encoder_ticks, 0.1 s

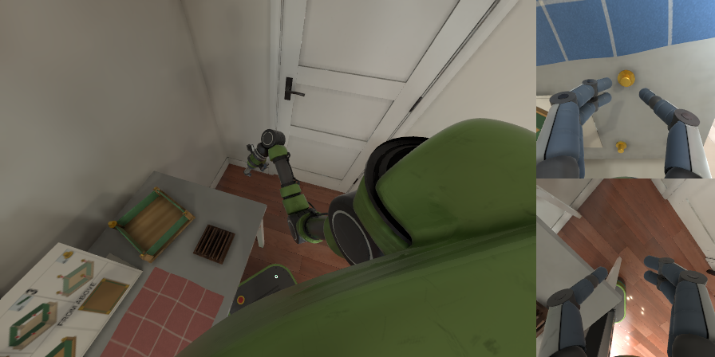R joints 11 13 100 43 -108 85, 570 -235 931, 23 0 -97, 9 -100 3, 50, tips 0 -34 146, 12 33 147, -12 33 147. L joints 86 20 80 -20 -69 -146, 94 775 856, 3 -6 -100, -46 88 -6, 37, tips 0 28 145, 12 -27 146, -12 -27 146. Torso joints 664. Base. Camera 93 -33 1657, 47 -27 -84, -50 -87 0
2172,2199,3187,2536,823,3014,50,0,-34,146,12,33,147,-12,33,147,3021,2271,2956,1821,1268,390,37,0,28,145,12,-27,146,-12,-27,146,664,0,0,2048

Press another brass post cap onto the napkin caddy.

2172,2199,3187,2536,823,3014,50,0,-35,146,12,33,146,-12,33,146,3020,2269,2956,1820,1271,392,37,0,28,145,12,-26,146,-12,-27,146,664,0,0,2048
